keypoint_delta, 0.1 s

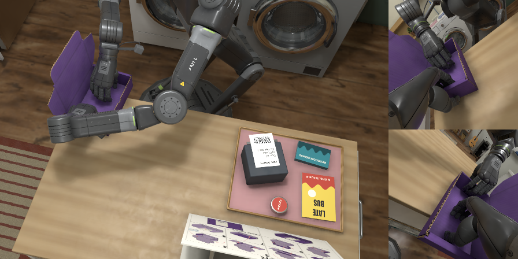R -235 1151 777, 1 100 2, -29 2 -96, 40, tips 15 20 124, 21 75 125, 4 74 125, -12 75 122, -28 77 109. L -283 1139 631, 1 100 7, -17 7 -98, 10, tips 15 -34 123, 23 -58 125, 5 -61 126, -12 -61 121, -27 -65 109. Base. Camera 1988, 4 87 48, 100 -5 0

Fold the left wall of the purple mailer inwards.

R496509502504498510500501501t500500500i501503501m500502501r500500500 L500500501501499500500500492t500499501i498503500m499504500r499499500l500504500 B500500500
